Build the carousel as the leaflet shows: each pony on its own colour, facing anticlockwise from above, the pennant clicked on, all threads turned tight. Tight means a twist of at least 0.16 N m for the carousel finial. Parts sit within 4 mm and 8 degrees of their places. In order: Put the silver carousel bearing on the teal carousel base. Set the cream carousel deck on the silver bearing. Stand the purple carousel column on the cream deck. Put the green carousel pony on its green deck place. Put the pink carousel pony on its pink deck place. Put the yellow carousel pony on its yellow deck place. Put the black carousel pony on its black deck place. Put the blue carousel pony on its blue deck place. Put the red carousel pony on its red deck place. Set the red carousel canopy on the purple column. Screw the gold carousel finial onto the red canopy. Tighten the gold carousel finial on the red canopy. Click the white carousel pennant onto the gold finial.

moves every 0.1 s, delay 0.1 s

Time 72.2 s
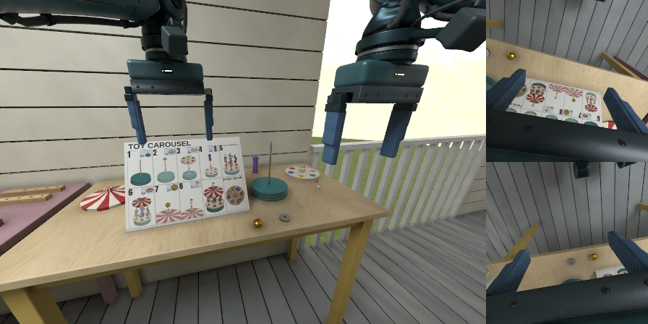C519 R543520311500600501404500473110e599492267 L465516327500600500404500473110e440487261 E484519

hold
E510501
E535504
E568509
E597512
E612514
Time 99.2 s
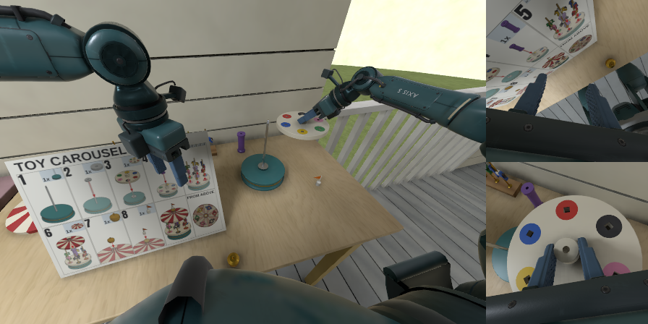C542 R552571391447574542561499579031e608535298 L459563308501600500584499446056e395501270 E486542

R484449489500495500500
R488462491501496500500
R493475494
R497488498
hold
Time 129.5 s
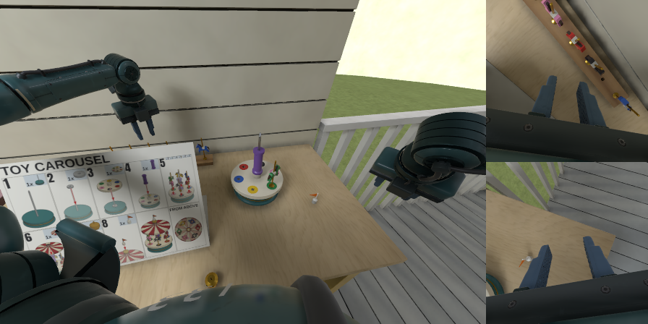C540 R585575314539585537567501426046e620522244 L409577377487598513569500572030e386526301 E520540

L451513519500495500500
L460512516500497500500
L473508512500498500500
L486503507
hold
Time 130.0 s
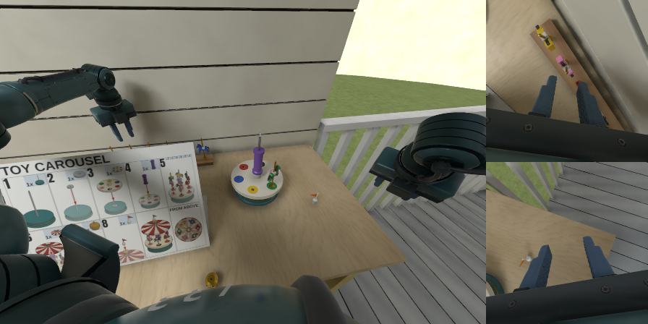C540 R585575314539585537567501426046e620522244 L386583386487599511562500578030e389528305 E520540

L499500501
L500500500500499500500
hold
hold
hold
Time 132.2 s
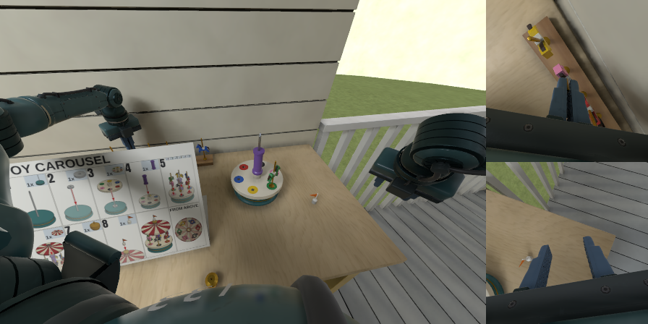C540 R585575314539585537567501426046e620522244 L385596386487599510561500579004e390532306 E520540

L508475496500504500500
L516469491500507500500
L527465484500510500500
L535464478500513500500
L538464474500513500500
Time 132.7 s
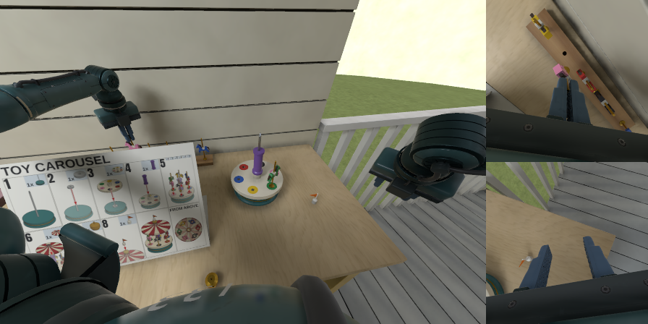C540 R585575314539585537567501426046e620522244 L394581381488599513571499570004e386529301 E520540

L538464473500513500500e492494488
L538465473499512500500e496492492
L538465473499511500500e498492495
L539465472499511499500
L538466473499511499500
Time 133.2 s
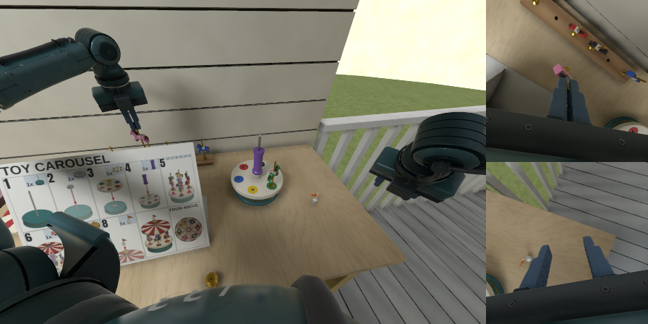C540 R585575314539585537567501426046e620522244 L414562366491598515585500552004e382526295 E520540

L539466473499511500500
L540465473499511500500
L541465474499511500500e511479506
L541466474499511500500e514475506
L542467476500511500500
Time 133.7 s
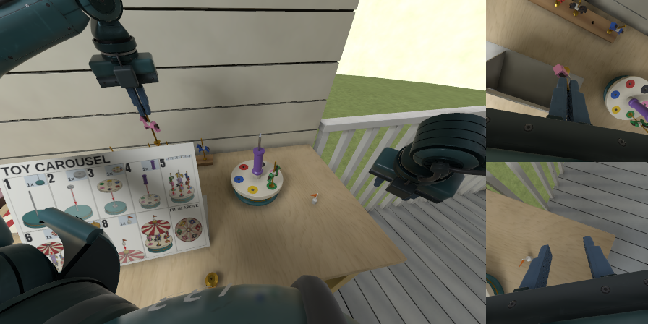C540 R585575314539585537567501426046e620522244 L436542351494599516594500533004e385518297 E520540

L543468477500512499500
L545470478499513499500
L547472480499513500500e527472509
L550476483500514500500e531472509
L552480486500516499500e533475510
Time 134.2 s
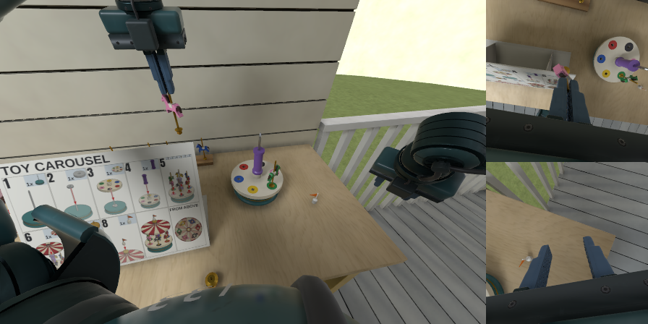C540 R585575314539585537567501426046e620522244 L463524338499599517600500507004e400500303 E520540

L555488492500517499500e537480513
L557497497500517500500e540485514
L556509503500517500500e540492516
L552519509500516499500e536499517
L546529514500515499500e533506517
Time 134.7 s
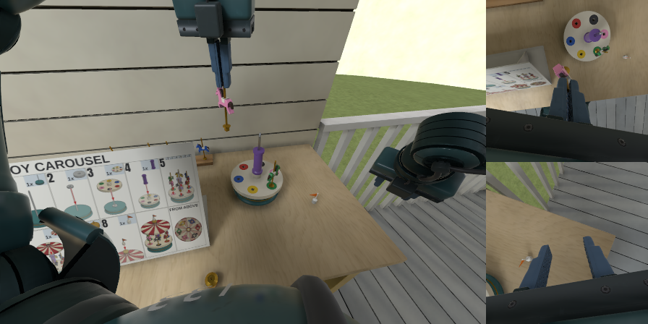C540 R585575314539585537567501426046e620522244 L490524337503599516598500478004e418494309 E520540

L541536518500513500500e530512517
L536541521501511500500e527516517
L533544522501510499500e524519517
L527546523500508499500e521521515
L524549524500507499500e521522514
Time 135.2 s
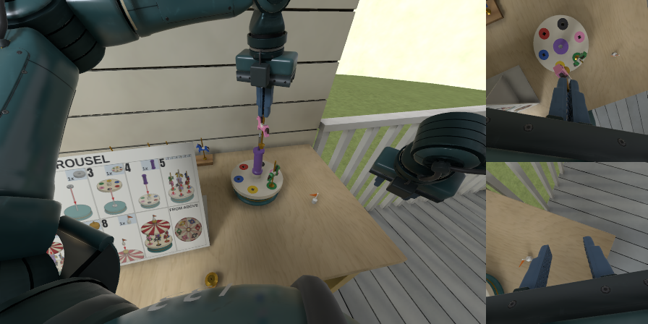C540 R585575314539584537567501426046e620522244 L512544346507599515590500457004e435500318 E520540

L522550524501506500500
L520549523501505500500
L519548523500505500500
L517544521500505500500e520523507
L512532516501503500500
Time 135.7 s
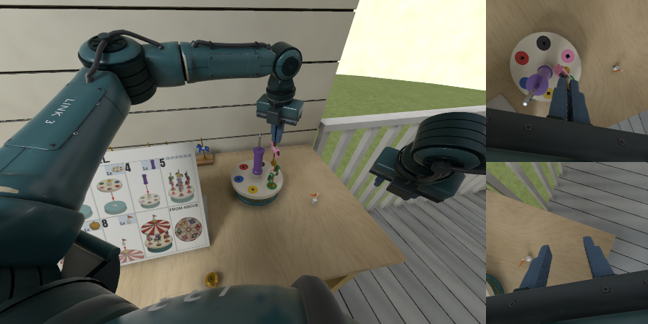C540 R585575314539585537567501426046e620522244 L525573359509599514584500446004e450516325 E520540

L507520510501502499500
L503509505
L500503502
hold
hold
hold
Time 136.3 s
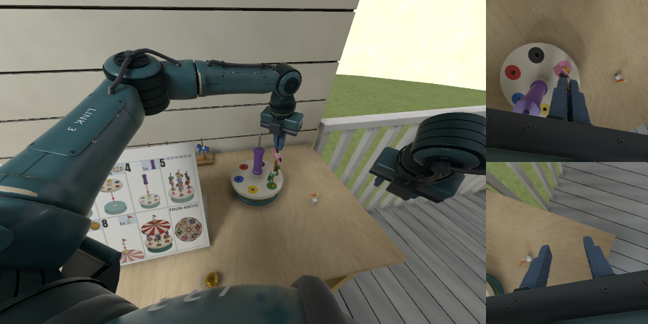C540 R585575314539585537567501426046e620522244 L527578362510598514583500445004e452519326 E520540

hold
L499499501
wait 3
L500501500
L500503500500501501500
L500505500
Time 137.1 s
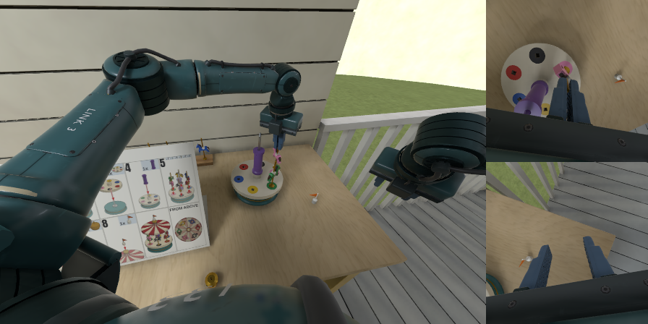C540 R585575314539585537567501426046e620522244 L526579362510598514583500445004e452519326 E520540

L500506500
L500506500
L500505500
L500505500
L500506500
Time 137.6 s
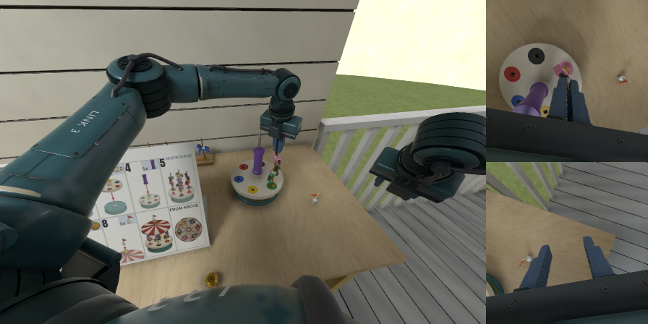C540 R585575314539585537567501426046e620522244 L526581363509599514583500444004e452521326 E520540

L500506500
L500505500
L500504500
hold
hold
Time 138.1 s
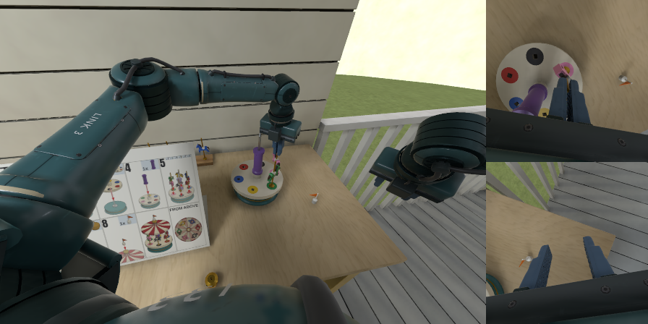C540 R585575314539585537567501426046e620522244 L526584362509599514583500444004e452522327 E520540

hold
L500500500500500500517
hold
hold
hold
hold
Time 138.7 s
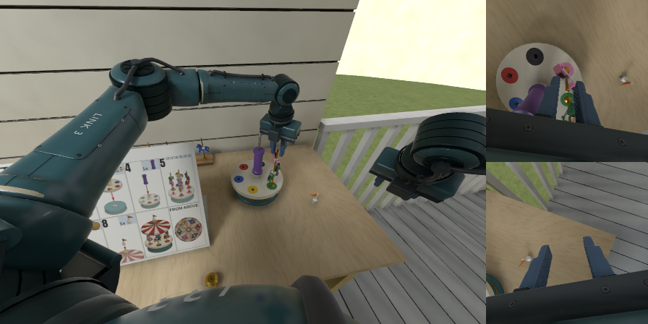C540 R585575314539585537567501426046e620522244 L526584362509599514583500444021e452522327 E520540

hold
L500496500
L499488499
L494478499500499500500
L485470502500497500500e487482496
L473470508501494499509
L458477515501490499500
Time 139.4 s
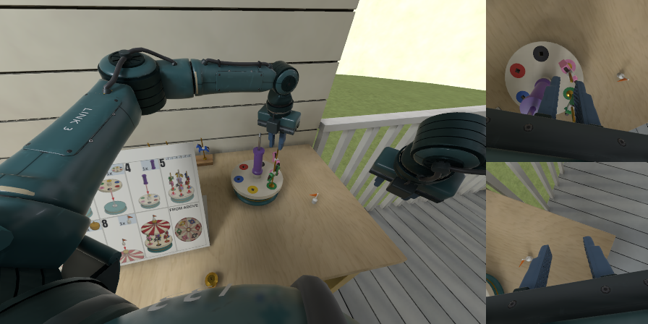C540 R585575314539585537567501426046e620522244 L523576363509599515584500446021e449518326 E520540

L449486519501488500500
L446491520501487500500e461496494
L445494518501487499500e461496492
L444496517502486499500e460499491
L443498515502486500500e463502490
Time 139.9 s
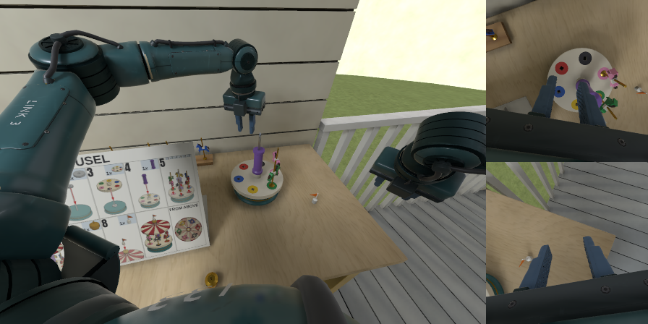C540 R585575314539585537567501426046e620522244 L493567373507598519595499468030e424514322 E520540

L443500513501486500500e464504488
L443502512502486500500e465506487
L443503510502486500500e467506486
L442504508502486500500e467508484
L442505507502485501500e469510483
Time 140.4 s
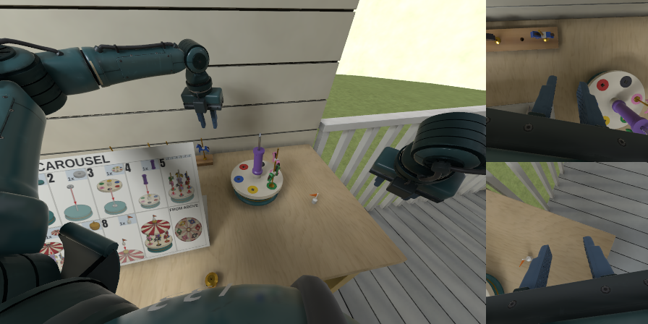C540 R585575314539585537567501426046e620522244 L465568379503597523600499492030e408517316 E520540

L442507505502485501500e472510483
L442508503501485501500e474509482
L442508502502485501500e475512482
L442509501502485500500e476513481
L443511500502486500500e479513482
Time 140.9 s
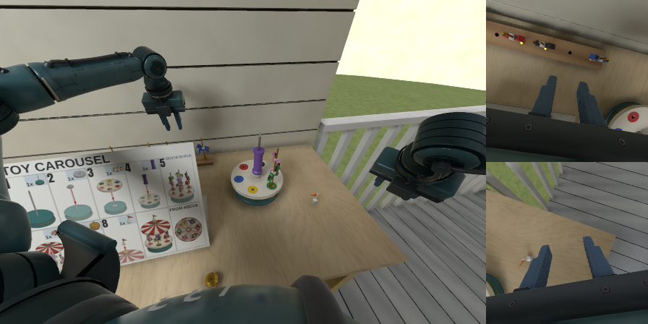C540 R585575314539585537567501426046e620522244 L433572382495596526598500520030e392522307 E520540

L442511500502487501500e482511483
L443510500502488502500
L443509501502489502500
L442510502502490501500
L442510502502492501500
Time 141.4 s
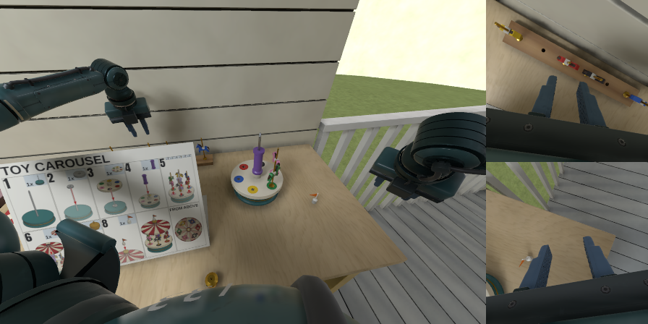C540 R585575314539585537567501426046e620522244 L402577382487595528590500543030e382529297 E520540

L443509502502494501500
L447508502501496501500
L456506502501498501500
L470505501501499501500
L484502500
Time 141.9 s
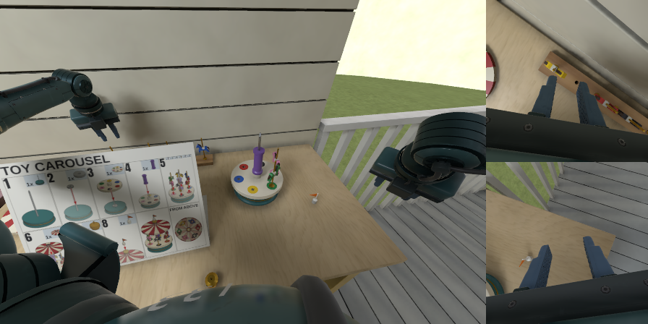C540 R585575314539585537567501426046e620522244 L371582384483594529585499552030e379533293 E520540

L494501500
hold
hold
hold
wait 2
L501500500
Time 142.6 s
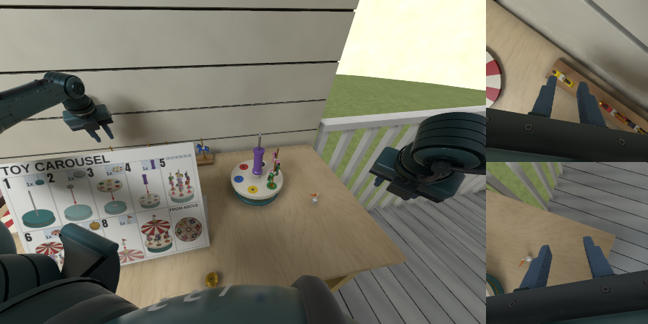C540 R585575314539585537567501426046e620522244 L368583384483594529585500552030e379533293 E520540

hold
hold
hold
L499507500500500500495
L498515499500500500488
L498524499
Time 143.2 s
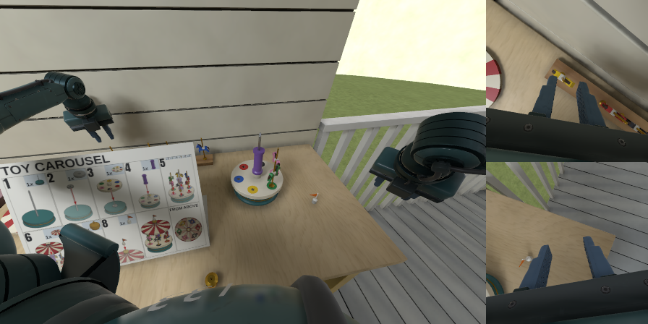C540 R585575314539585537567501426046e620522244 L368584384483594529585500552025e379534293 E520540

L499528499
L500523500e502499501
L500515500500500500482
hold
L500502499
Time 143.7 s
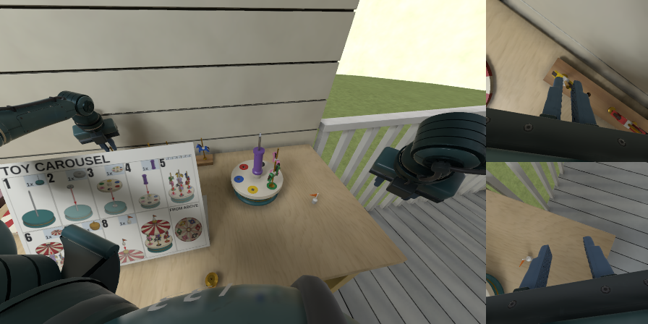C540 R585575314539585537567501426046e620522244 L368596383482594529585500553009e379535293 E520540

hold
L500499500
L500493500
L502485500
L511478498500502500500
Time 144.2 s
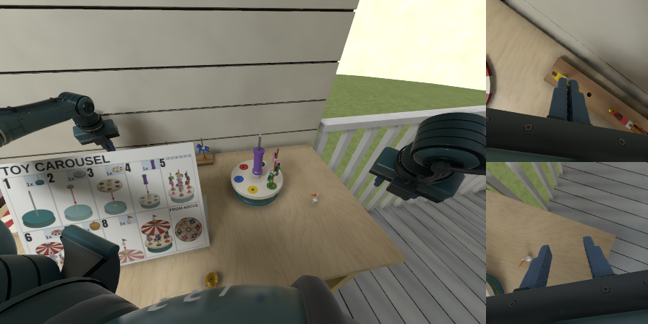C540 R585575314539585537567501426046e620522244 L368594383482594529585500553003e379534292 E520540

L523475495500504500500
L537475491500506500500
L547478488500507500500
L551481486500508500500
L552484485500509499500
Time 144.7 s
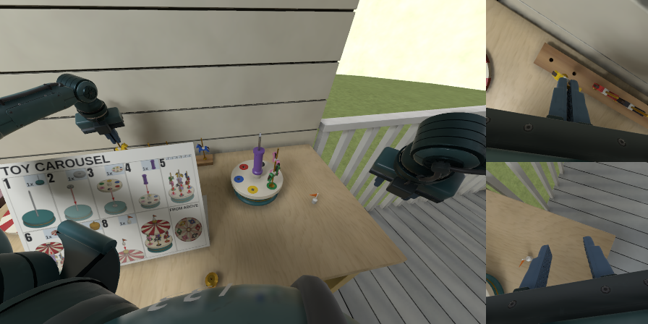C540 R585575314539585537567501426046e620522244 L386582379485594531590500544004e376535289 E520540

L554486485499509499500
L555487485499509500500
L555488484500508500500
L554490483500507499500e507488509
L554492483499507499500e509485512
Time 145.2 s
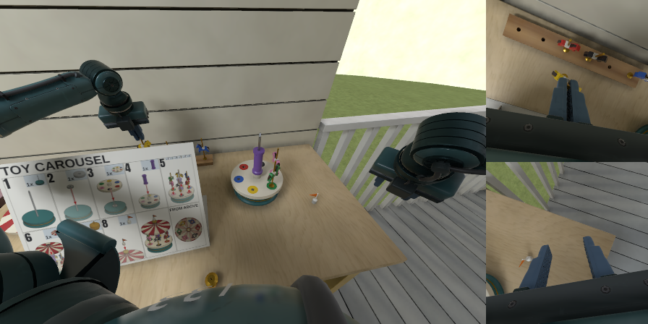C540 R585575314539585537567501426046e620522244 L412575371490594533595500530004e377533290 E520540

L555492484500507500500
L555494483500506500500
L555495483499505499500
L554497483499505500500
L555498483500504500500
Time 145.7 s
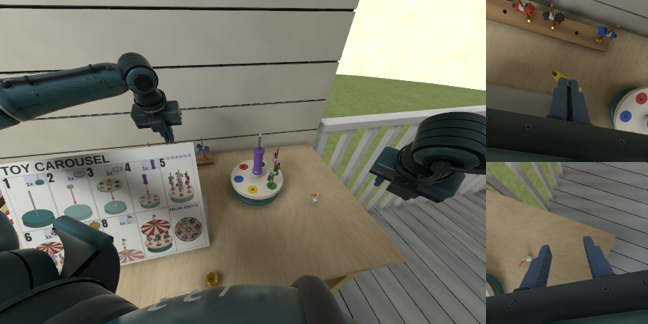C540 R585575314539585537567501426046e620522244 L442571361494594533598500519004e385525299 E520540

L554499483e529481523
L554501483500502499500e534480523
L554503484e540482524
L554505484e543487524
L554508485e546489522
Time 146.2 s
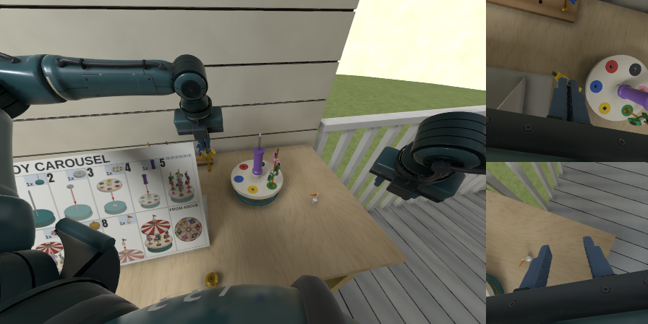C540 R585575314539584537567501426046e620522244 L472571351495594533599500514004e403515312 E520540

L553510485500501500500e548491519
L551512485500502500500e547495516
L546513486500503499500e543500513
L533510489e531501508
L520506493
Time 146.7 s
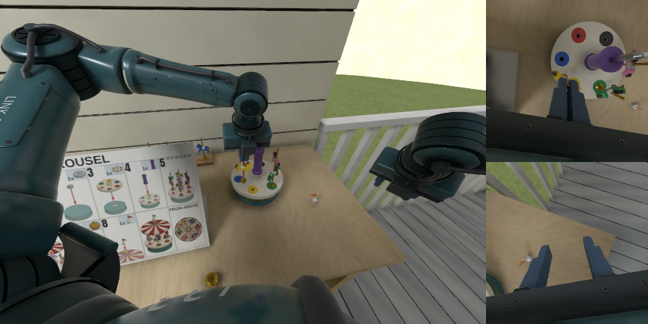C540 R585575314539585537567501426046e620522244 L499576343495594533599501512004e428511322 E520540

L509503497500501500500
hold
hold
hold
hold
L500500500
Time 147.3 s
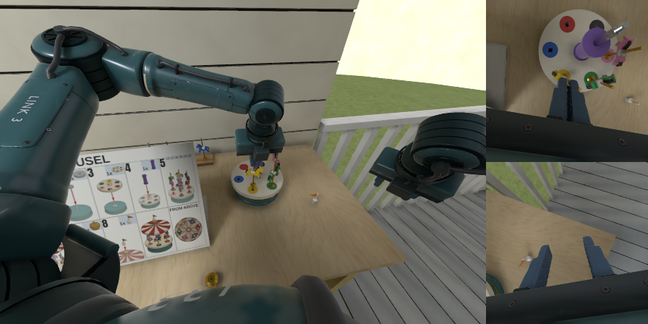C540 R585575314539585537567501426046e620522244 L505578341496594534599501511004e434512323 E520540

L500502500
L500504500
L500506500
L500506500
L500505500
L500505500
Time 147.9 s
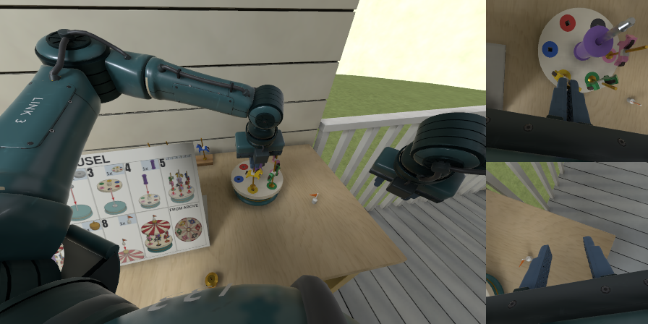C540 R585575314539585537567501426046e620522244 L505581341496594534599501511004e434513324 E520540

L500505500
L500505500
L500505500
L500505500
L500504500
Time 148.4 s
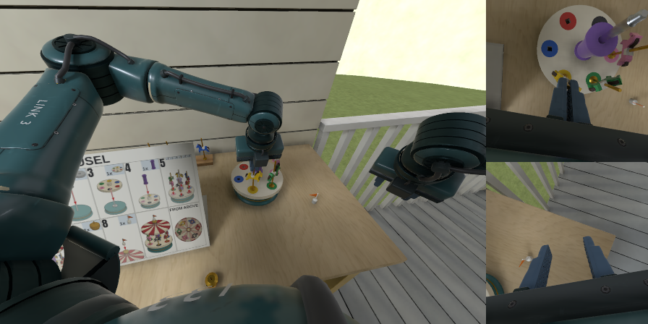C540 R585575314539585537567501426046e620522244 L505583341496594534599501511004e434514324 E520540

hold
hold
hold
L500500500500500500517
hold
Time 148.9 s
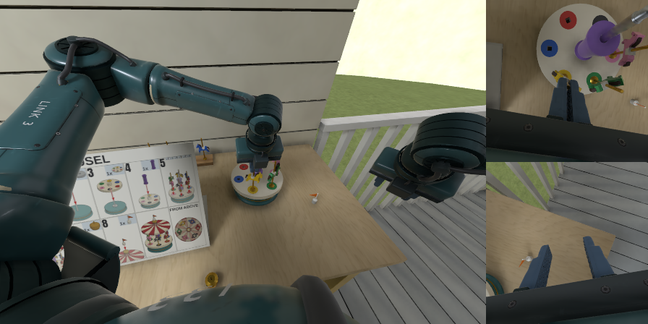C540 R585575314539585537567501426046e620522244 L505584341496594534599501511004e435515324 E520540

hold
hold
hold
L500494498
L500486495
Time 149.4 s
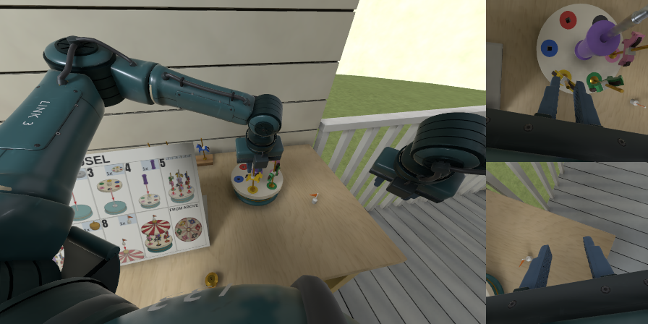C540 R585575314539585537567501426046e620522244 L505584341496594534599501511021e435515324 E520540

L495475494499498500500
L488468496499495500509e487482491
L473471505499490499500
L458480516498485500500
L451490524497482500500
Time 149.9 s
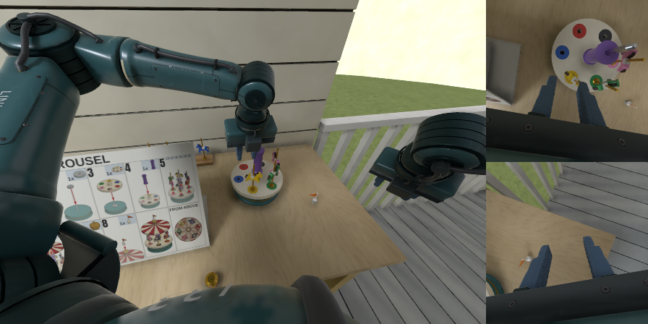C540 R585575314539585537567501426046e620522244 L496570341493595532598500522030e428509321 E520540

L450496528497482499500
L452501528498483499500e469508490
L452504529498483499500e473508490
L453508531498484499500e477511492
L454511531497484499500e481513494
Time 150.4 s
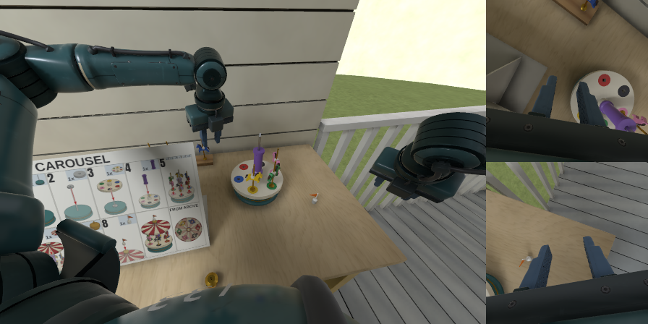C540 R585575314539585537567501426046e620522244 L470570357486596523585500553030e410513316 E520540

L456512531498485499500e485512495
L456513532498485498500e488512496
L456513532498486498500e491511497
L455513531499487498500e494509499
L456512530499487499500
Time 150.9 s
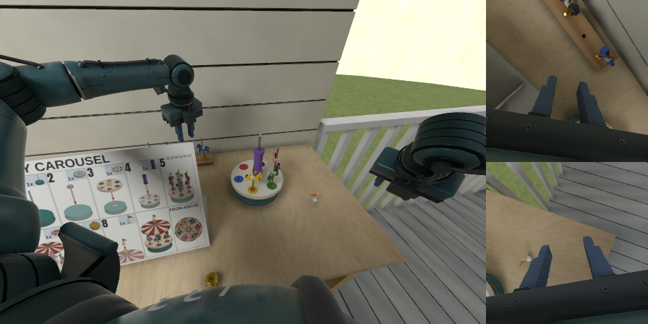C540 R585575314539585537567501426046e620522244 L445577374484598514567500574030e402519313 E520540

L456511530499487499500
L457510530499489498500
L460509528499490498500
L471507521500493499500
L483504513501496500500
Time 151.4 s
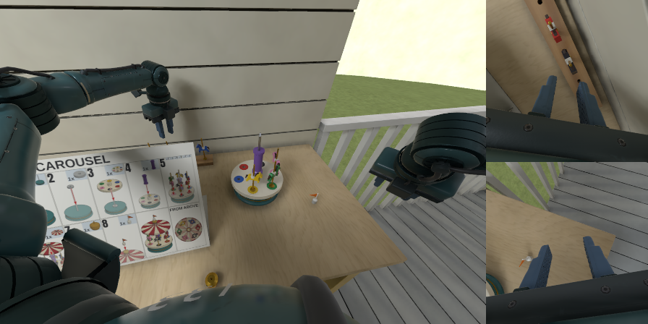C540 R585575314539585537567501426046e620522244 L422582390485599508549500587030e403525315 E520540

L493501506501498500500
L499500502
hold
hold
L501507500500500500495
L501516500500500500488e501502501
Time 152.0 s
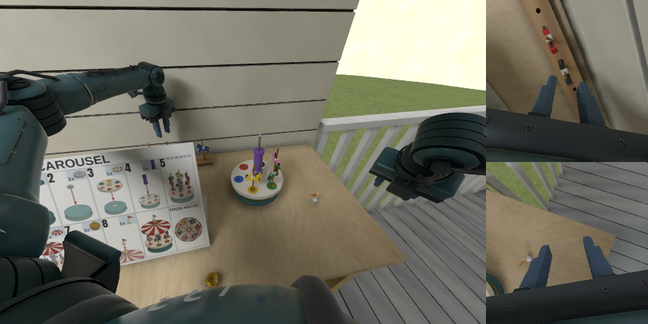C540 R585575314539585537567501426046e620522244 L419583393485599508547499588030e404526317 E520540

L500525500
L500528500
L500523499
L500514500500500500482
L500506500
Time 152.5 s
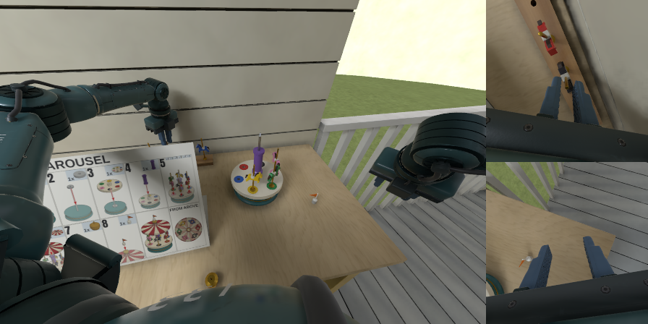C540 R585575314539585537567501426046e620522244 L419595392485599508547500588013e405530317 E520540

hold
hold
L500499500
L500493500
L502485500500498500500
